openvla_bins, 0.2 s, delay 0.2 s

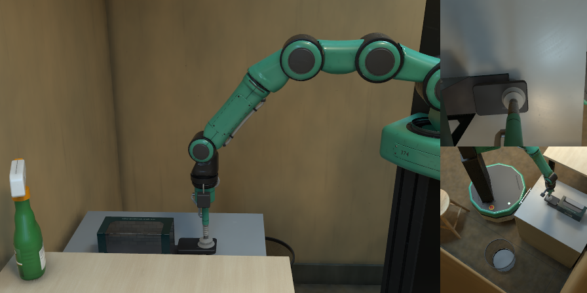R -37 257 1314, 1 94 35, 100 0 -4, 0. Camera 736, 0 -94 -35

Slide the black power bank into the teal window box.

111 129 129 128 127 130 0
